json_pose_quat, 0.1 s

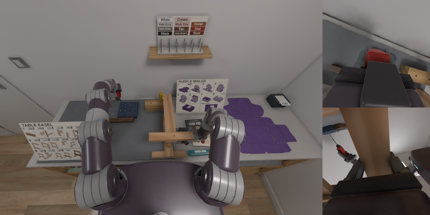R 358 -56 156, -2 100 0, -100 -2 6, 70. L 732 340 210, 56 13 -82, 22 -98 -1, 46. Base. Head -1 53. Camera 19 -1 925, 60 -1 -80, -2 -100 0
{"right": {"position": [0.358, -0.056, 0.156], "rotation": [0.481, -0.491, 0.511, 0.516], "gripper": 0.070}, "left": {"position": [0.732, 0.340, 0.210], "rotation": [0.037, -0.948, -0.103, -0.298], "gripper": 0.046}, "base": [0.000, 0.000, 0.000], "head": [-0.022, 0.925]}

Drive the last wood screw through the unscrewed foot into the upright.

{"right": {"position": [0.358, -0.056, 0.157], "gripper": 0.060}, "left": {"position": [0.732, 0.340, 0.209], "gripper": 0.036}}
